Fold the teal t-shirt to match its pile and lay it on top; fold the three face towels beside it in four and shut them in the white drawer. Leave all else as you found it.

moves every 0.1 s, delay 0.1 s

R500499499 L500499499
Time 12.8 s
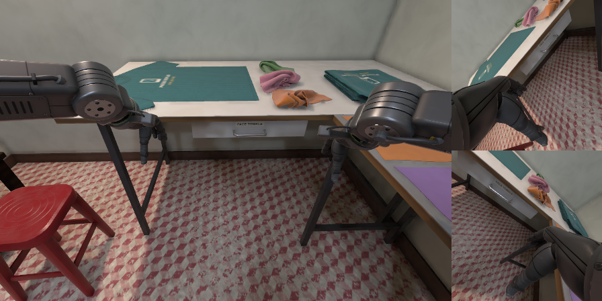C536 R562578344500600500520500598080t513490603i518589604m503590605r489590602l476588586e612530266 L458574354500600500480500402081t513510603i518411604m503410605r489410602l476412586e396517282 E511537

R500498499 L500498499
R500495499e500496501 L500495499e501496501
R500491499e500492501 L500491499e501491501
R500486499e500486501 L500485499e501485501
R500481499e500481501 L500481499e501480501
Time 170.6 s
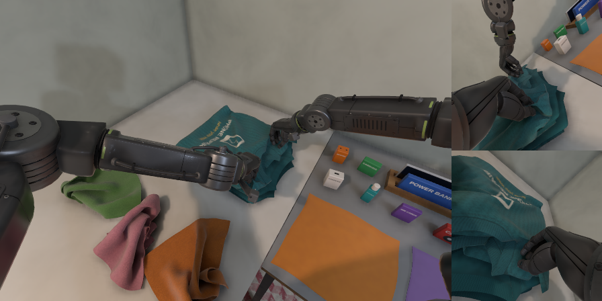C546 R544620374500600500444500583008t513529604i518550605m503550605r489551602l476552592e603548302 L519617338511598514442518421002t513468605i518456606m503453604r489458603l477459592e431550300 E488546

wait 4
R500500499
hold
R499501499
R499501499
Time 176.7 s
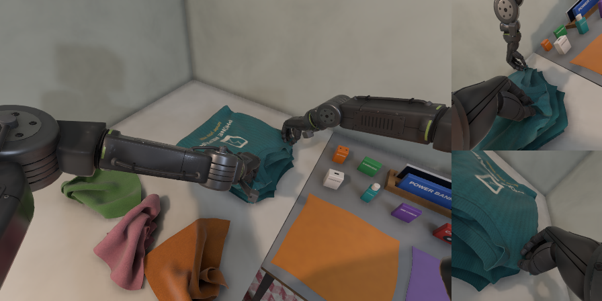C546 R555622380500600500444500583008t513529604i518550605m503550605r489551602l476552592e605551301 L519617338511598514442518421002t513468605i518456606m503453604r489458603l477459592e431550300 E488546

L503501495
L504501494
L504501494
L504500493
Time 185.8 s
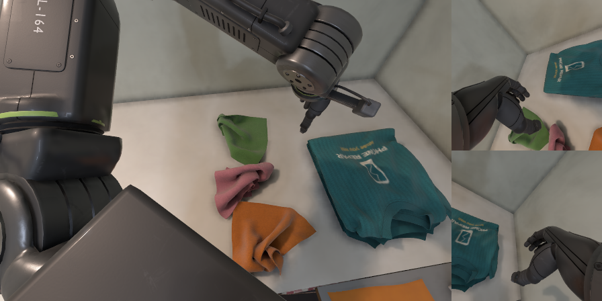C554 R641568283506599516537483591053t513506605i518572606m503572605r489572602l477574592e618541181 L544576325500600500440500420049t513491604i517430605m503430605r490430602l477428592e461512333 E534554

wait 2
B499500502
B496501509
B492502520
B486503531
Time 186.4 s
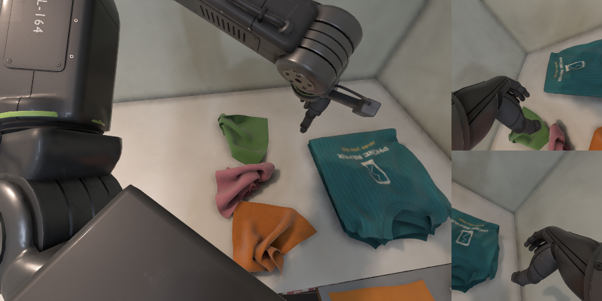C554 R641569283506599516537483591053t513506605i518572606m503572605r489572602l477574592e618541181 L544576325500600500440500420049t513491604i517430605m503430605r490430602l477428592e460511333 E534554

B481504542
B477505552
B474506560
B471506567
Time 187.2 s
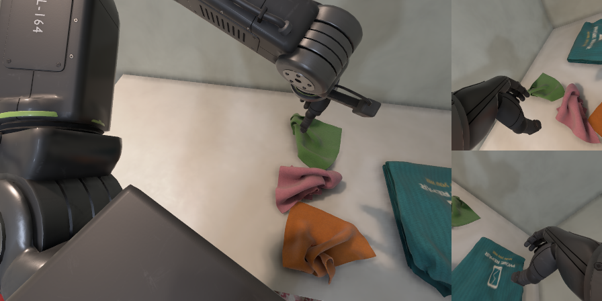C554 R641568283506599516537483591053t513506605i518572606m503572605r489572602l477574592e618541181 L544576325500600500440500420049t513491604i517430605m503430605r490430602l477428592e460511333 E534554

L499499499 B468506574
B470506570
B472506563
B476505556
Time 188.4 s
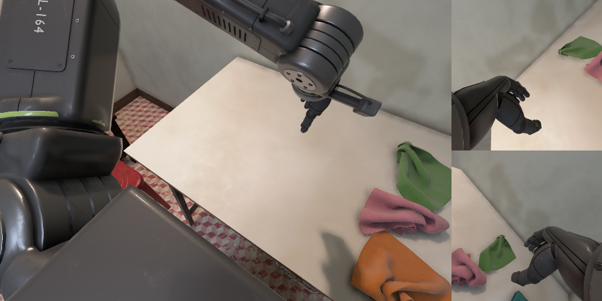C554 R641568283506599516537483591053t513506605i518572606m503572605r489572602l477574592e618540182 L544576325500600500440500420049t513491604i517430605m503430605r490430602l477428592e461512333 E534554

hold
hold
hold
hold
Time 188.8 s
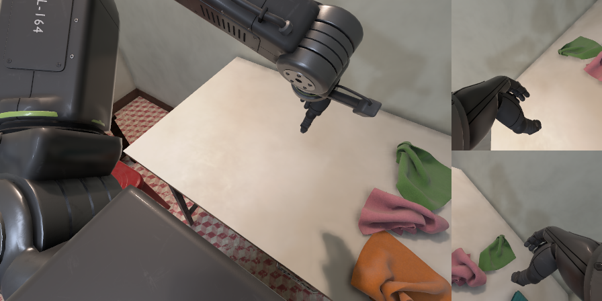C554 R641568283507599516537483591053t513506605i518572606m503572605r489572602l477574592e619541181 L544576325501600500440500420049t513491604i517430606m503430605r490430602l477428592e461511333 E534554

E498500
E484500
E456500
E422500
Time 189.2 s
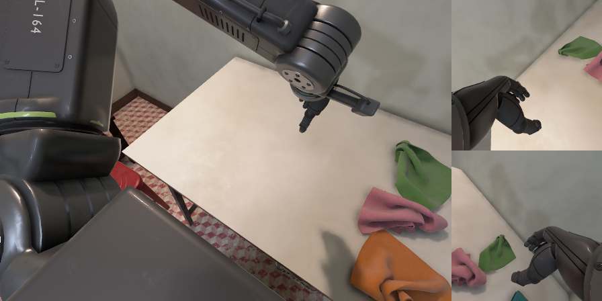C554 R640568285506599516535483592053t513506605i518572606m503572605r489572602l477574592e619541183 L543576326500600500441500419049t513491604i517430605m503430605r490430602l477428592e459511332 E533554

E394500
E381500
E385500
E406500
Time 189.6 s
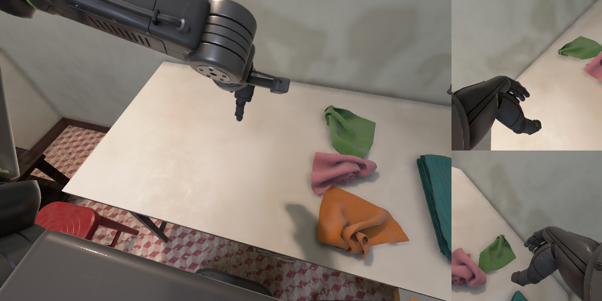C554 R609568335499599517497483598053t513506605i518572606m503572605r489572602l477574592e629541233 L504576335501600500477500403049t513491604i517430605m503430605r490430602l477428592e424511309 E511554

E440500
hold
hold
hold
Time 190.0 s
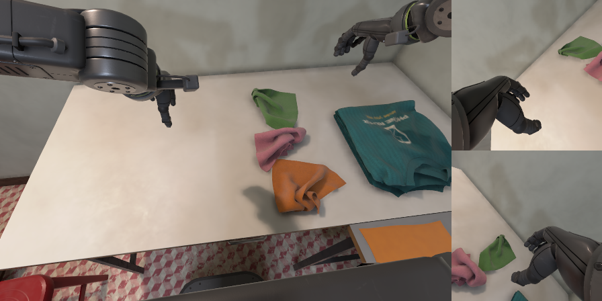C554 R571568364494599516465483592053t513506605i518572606m503572605r489572602l477574592e623541274 L471576330500600500509500400049t513491604i517430605m503430605r490430602l477428592e404511280 E492554

hold
hold
hold
R502499496 L509502500500501500500t500498500i500502500m500502500r500502500l500502500
R505500494500501500500 L520506501t500496500m500501500
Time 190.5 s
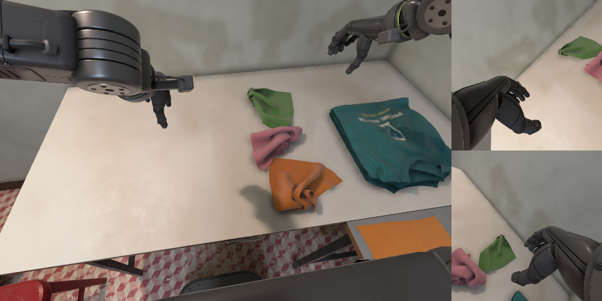C554 R569568365494599516464483592053t513506605i518572606m503572605r489572602l477574592e622541276 L470576330500600500510500401049t513491604i517430606m503430605r490430602l477428592e404511279 E491554

R509500491 L535512504500502500500t500489499i500505499m500503499
R512501488500502500500 L545518505500503500500t500497500i500501500m500501500
R514502487 L550522506500504500500t500502500m500501500e546506532
R515503486500502500500 L551524506500504500500e549509530
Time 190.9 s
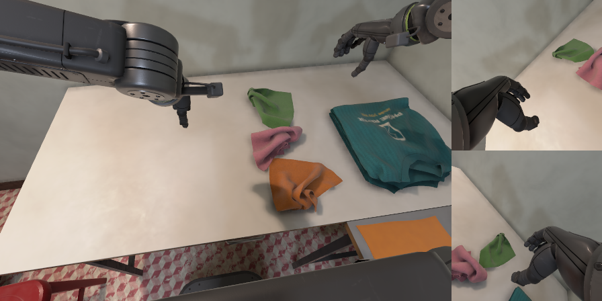C554 R573569362494599516466483592053t513506605i518572606m503572605r489572602l477574592e624542273 L482580331500600500508500400039t513484604i517433605m503432605r490432602l477430592e412512286 E491554

R515504486 L549526506501503500500e548512527
R514504486500502500500 L547529505501503499500e547517525
R513505487 L545531505501503499500
R513505487 L542532505501503499500
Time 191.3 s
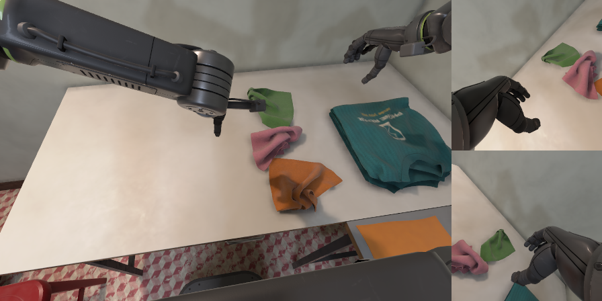C554 R578570358494598516468483593053t513506605i518572606m503572605r489572602l477574592e626546267 L498589334500600500504500400043t513488604i517432605m503432605r490432602l477430592e428515295 E491554

R513506487500501500500 L540533504
R513506487 L538534504500502500500
R513506487500501500500 L535536504500502500500e534536515
R513506487 L533537504e527546514
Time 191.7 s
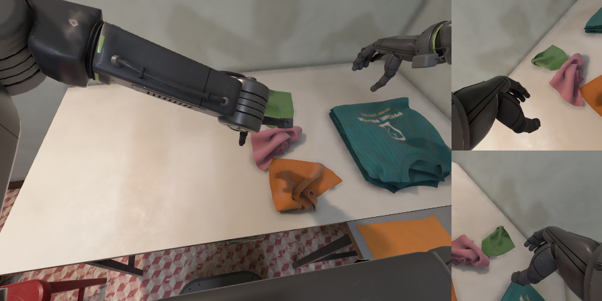C554 R582573354494598517469483593053t513506605i518572606m503572605r489572602l477574592e627550262 L512601336499600500502500400044t513488604i517432605m503432605r490432602l477430592e442524302 E491554

R513507488 L530538503501501499500e522556513
R513507488 L527539503e518559509
R513508488 L525540503e517561506
R512508488 L523543503e518562501
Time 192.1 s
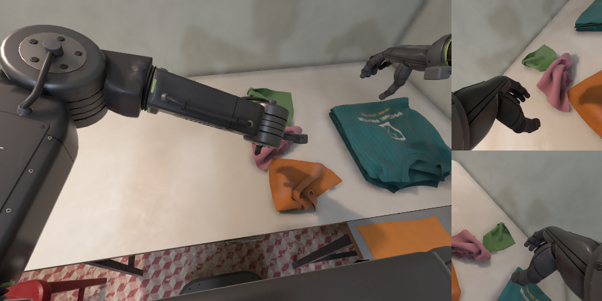C554 R587575350494598517469482594053t513506605i518572606m503572605r489572602l477574592e628553257 L523614337500600500500500400044t513488604i517432605m503432605r490432602l477430592e451540306 E491554

R512509488 L521546503e518561497
R512511489 L517549502e516562492
R510510491 L513543501e513554490
R507507493 L509534501e511542490
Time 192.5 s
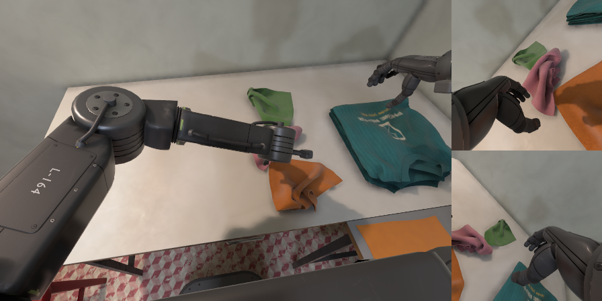C554 R592579347494598517469482594053t513506605i518572606m503572605r489572602l477574592e628557251 L530629338500600499500499400044t513488604i517432605m503432605r490432602l477430592e457560306 E491554

R504504495 L504522500e505529492
Le503515496
hold
hold
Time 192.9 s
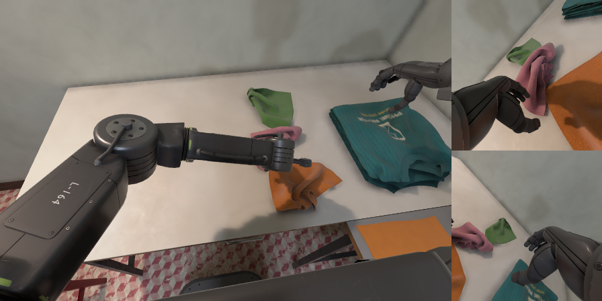C554 R593580346494598516469483594053t513506605i518572606m503572605r489572602l477574592e628559249 L532637339500600500500500400044t513488604i517432605m503432605r490432602l477430592e459572303 E491554

hold
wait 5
L499505500e502509497
L500511500500499500500e502519493
L500516500500498500500e503526490
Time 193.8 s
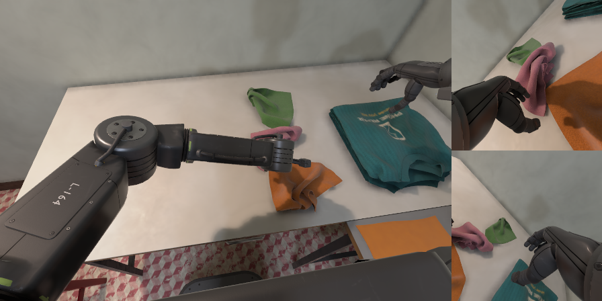C554 R593580346494598516469483594053t513506605i518572606m503572605r489572602l477574592e628559249 L532638339500600500500500400044t513488604i517432605m503432605r490432602l477430592e459572303 E491554

L500518500500497500500e505527489
L500518499500497500500e506526488
L501517499500497500500e507524488
L500512499e505517491
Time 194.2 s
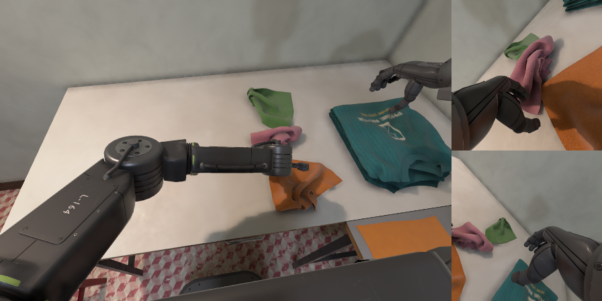C554 R593580346494598516469483594053t513506605i518572606m503572605r489572602l477574592e628559249 L532644339500600500503500400044t513488604i517432605m503432605r490432602l477430592e460581299 E491554

hold
hold
hold
hold
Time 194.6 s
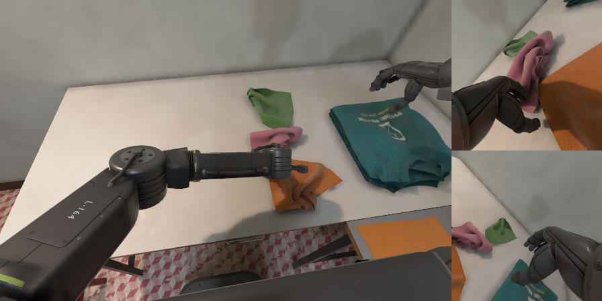C554 R593580346494598516469483594053t513506605i518572606m503572605r489572602l477574592e628559249 L532646339500600500505500400044t513488604i517432605m503432605r490432602l477430592e461585297 E491554

hold
L500500499
L500501499
L499502499
L499502499
L499502499
L499502499
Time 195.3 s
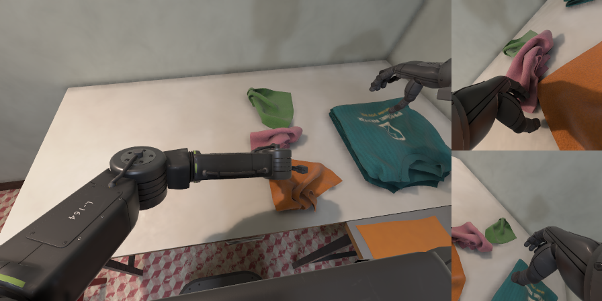C554 R593580346494598516469483594053t513506605i518572606m503572605r489572602l477574592e628559249 L533647339500600500505500400044t513488604i517432605m503432605r490432602l477430592e461586297 E491554

L499502499
L499502499
hold
hold
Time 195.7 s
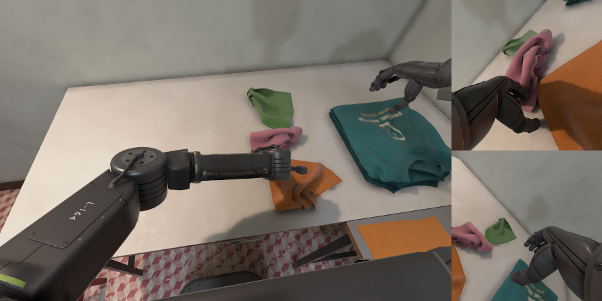C554 R593580346494598516469483594053t513506605i518572606m503572605r489572602l477574592e628559249 L533648340500600500505500400043t513488604i517433605m503432605r490432602l477430592e461586297 E491554

Lt500498501i500503500m500502501r500503500l500503500
Lt500495501i500505500m500505501r500505500l500505500
Lt500495500i500505500m500505500l500505500
Lt500495500i500505500m500505500r500505500l500505500
Lt500495500i500506500m500505500r500505500l500505500
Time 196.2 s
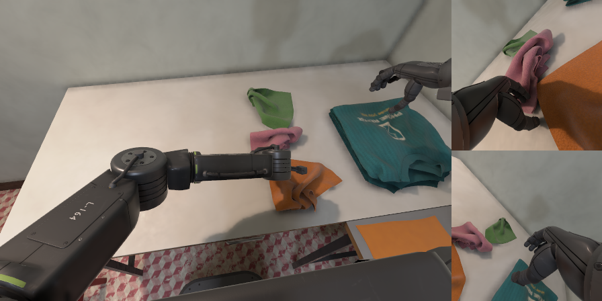C554 R593580346494598516469483594053t513506605i518572606m503572605r489572602l477574592e628559249 L533648340500600500505500400036t513485605i517436606m503436605r490436602l477435592e461586297 E491554

Lt500496500i500506500m500505500r500505500l500505500
Lt500496500i500506500m500505500r500505500l500505500
Lt500495500i500506500m500505500r500504500l500505500
L499502498t500495500i500506500m500505500r500505500l500505500
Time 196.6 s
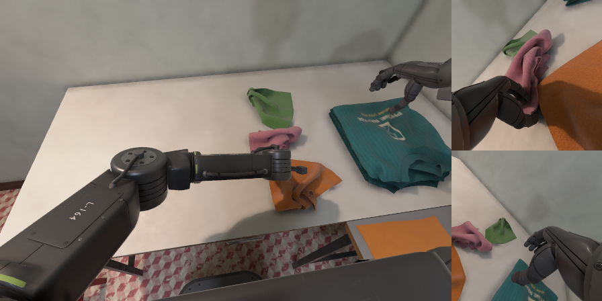C554 R593580346494598516469483594053t513506605i518572606m503572605r489572602l477574592e628559249 L533648340500600500505500400026t513480605i517442606m503441605r490442602l477441592e461586297 E491554

Lt500495500i500507500m500505501r500504500l500505500
Lt500495500i500507500m500504501r500504500l500505500
Lt500495500i500507499m500505500r500505500l500505500
Lt500495500i500508499m500506500l500505500
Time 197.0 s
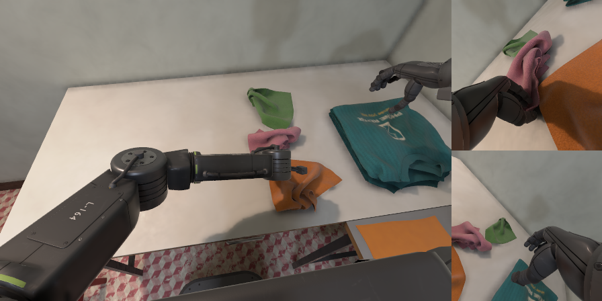C554 R593580346494598516469483594053t513506605i518572606m503572605r489572602l477574592e628559249 L533648340500600500505500400013t513474605i517448606m504448606r490447602l477447592e461586297 E491554

L499501499t500495500i500507500m500505500r500505500l500505500
L499501498t500495500i500506500m500504500r500505500l500505500
L499502498t500494499i500507498m500505500r500505500l500505500
Lt500493500i500507498m500505500r500505500l500505500
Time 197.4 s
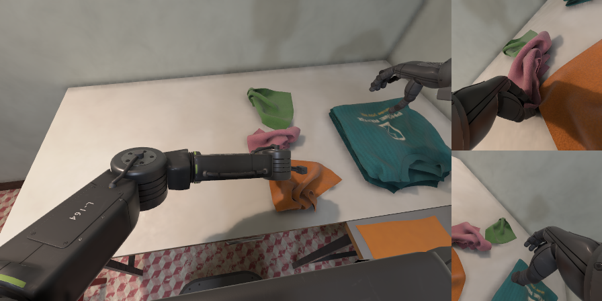C554 R593580346494598516469483594053t513506605i518572606m503572605r489572602l477574592e628559249 L533648340500600500505500400002t513469605i518455606m504454605r490453602l476453592e461586297 E491554

Li500503499m500505500r500505500l501505500
Lt500497499m500505500r500505500
Lt501486496i499507497m500504498r500504500
L499502499t503473490i498513494m501507496
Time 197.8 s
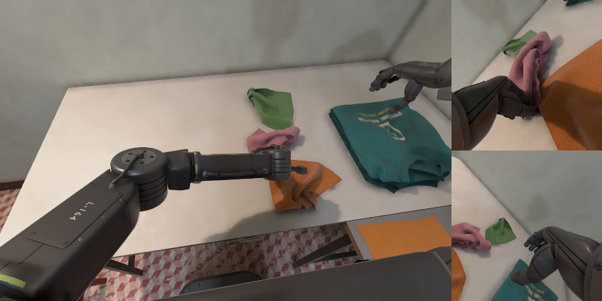C554 R593580346494598516469483594053t513506605i518572606m503572605r489572602l477574592e628559249 L533648340500600500505500400000t512469606i518457606m503458606r490459602l477459592e461586297 E491554

Lt504462483i497518491m501509495
L499501499t505460480i498520490m501510495
hold
hold
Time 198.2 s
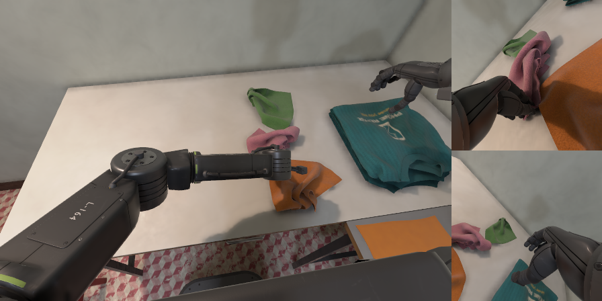C554 R593580346494598516469483594053t513506605i518572606m503572605r489572602l477574592e628559250 L533648340500600500505500400000t513466606i518457606m504458606r490462602l477460592e461586297 E491554

Lt505463481
hold
L499502499
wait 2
L497494499e498502499
L495484500
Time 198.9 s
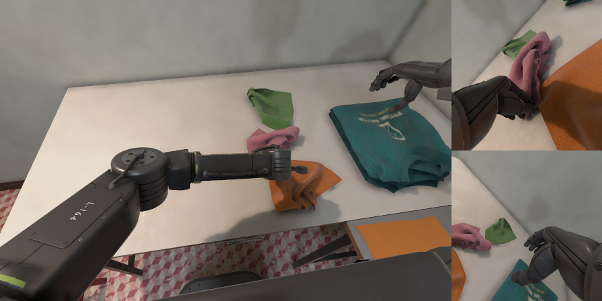C554 R593580346494598516469483594053t513506605i518572606m503572605r489572602l477574592e628559249 L533648340500600500505500400000t512465606i519457606m502459605r490462602l477460592e462586297 E491554

L492471501e490486509
L490460501e488466518
L487454500500499500500e487451522
L485453500500499500500e486446520
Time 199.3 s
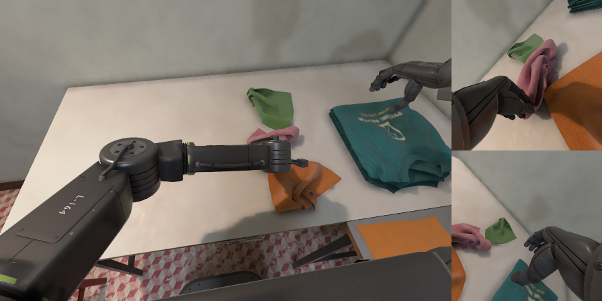C554 R593580346494598516469483594053t513506605i518572606m503572605r489572602l477574592e628559249 L530638340500600500505500400000t512464606i519457606m502459605r490462602l477460592e458582299 E491554

L483453500e485446516
L483454499e485447512
L481454498501500500500e485448509
L480454497502500501500e483450506
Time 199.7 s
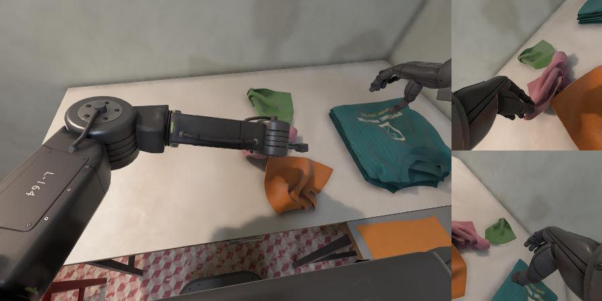C554 R593581346494598516469483594053t513506605i518572606m503572605r489572602l477574592e628559249 L525623340500600500505500400000t512464606i519457606m502459605r490462602l477460592e453564305 E491554

L477454497503500501500e480452502
L476455497503500501500e480451499
L474455496504500500500e479446495
L473456496505500500500e481441491
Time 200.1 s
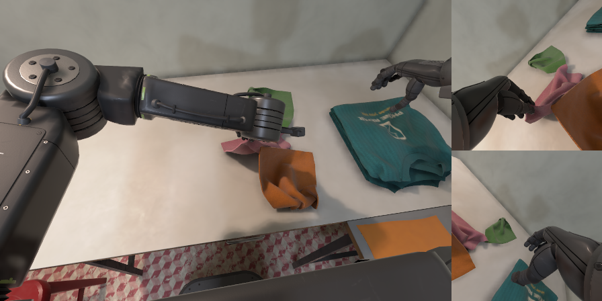C554 R593580346494598516469483594053t513506605i518572606m503572605r489572602l477574592e628559249 L518607340500600504505504400000t512464606i519457606m502459605r490462602l477460592e446547307 E491554

L471457495505500501500e482441487
L470458495505500501500e483441482
L469459494506499501500e483443478
L468461494506499501500e481451477
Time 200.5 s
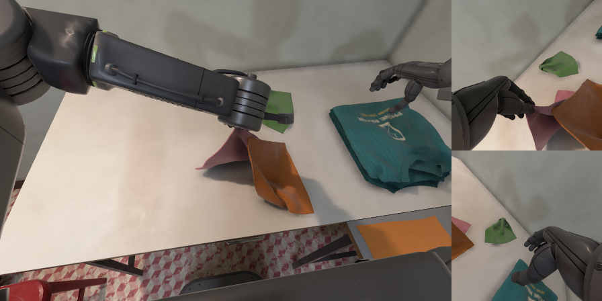C554 R593580346494598516469483594053t513506605i518572606m503572605r489572602l477574592e628559249 L508593339500599511505511401000t512464605i519457606m502459605r490462602l477460592e439528303 E491554

L468462494506500501500e478458476
L468464494506500500500e478461473
L467466493506500500500e475467473
L466467493506500500500e472474473
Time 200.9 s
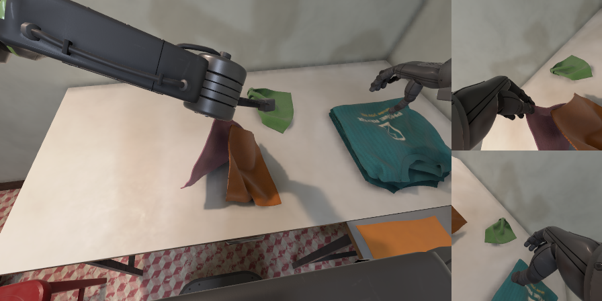C554 R593581346494598516469483594053t513506605i518572606m503572605r489572602l477574592e628559249 L498581338499598518505518402000t512464605i519457606m502459605r490462602l477460592e432512295 E491554

L464468492506500501500
L462469493507500501500
L461470492507499501500
L460471492507499501500
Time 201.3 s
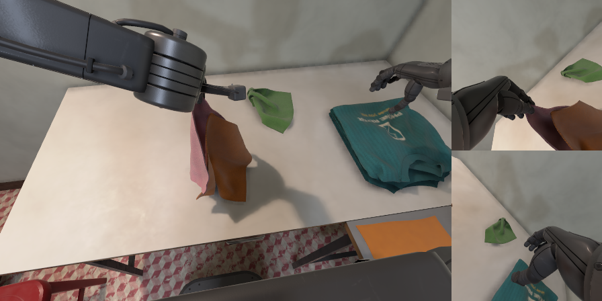C554 R593581346494598516469483594053t513506605i518572606m503572605r489572602l477574592e628559249 L486570336499597526505526403000t512464605i519457606m502459605r490462602l477460592e421504285 E491554

L459472492507500501500e462495468
L458473491508500501500e461498465
L457475491508500501500e460502463
L457476491508500501500e461507463
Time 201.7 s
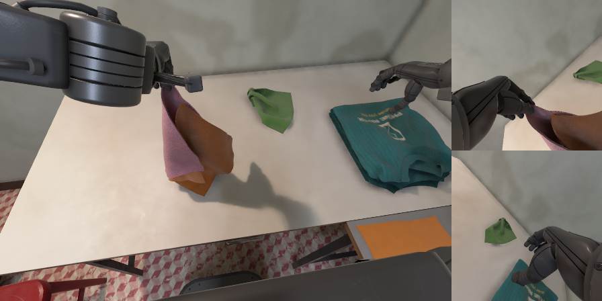C554 R594581346494598516469483594053t513506605i518572606m503572605r489572602l477574592e628559249 L472561334498594534505534406000t512464605i519457606m502459605r490462602l477460592e407503274 E491554

L462481492507500500500e466509467
L470485494506500500500
L481491496
hold
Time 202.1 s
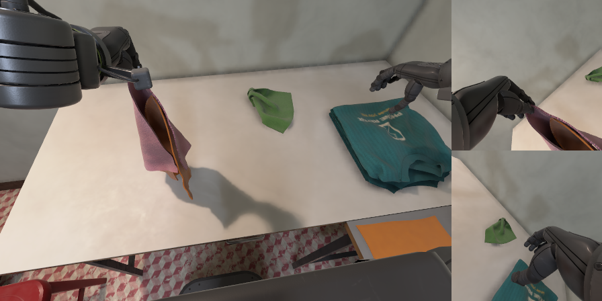C554 R594580346494598516469483594053t513506605i518572606m503572605r489572602l477574592e629559249 L461554332498591541505541409000t512464605i519457606m502459605r490462602l477460592e396505263 E491554

hold
hold
hold
hold
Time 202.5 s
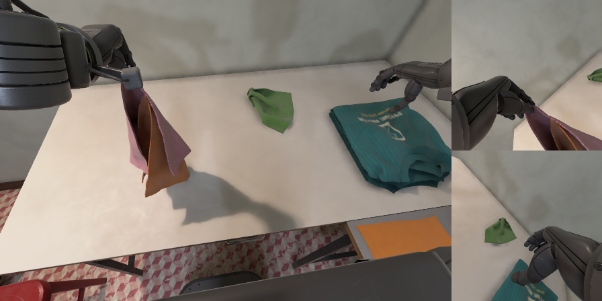C554 R594581346494598516469483594053t513506605i518572606m503572605r489572602l477574592e629559249 L459554332498591542505542409000t512464605i519457606m502459605r490462602l477460592e393506261 E491554

hold
hold
hold
hold
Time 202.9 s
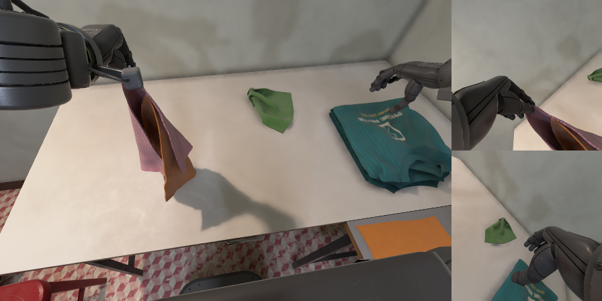C554 R594581346494598516469483594053t513506605i518572606m503572605r489572602l477574592e629559249 L459554332498591542505542409000t512464605i519457606m502459605r490462602l477460592e393506261 E491554

hold
hold
hold
hold
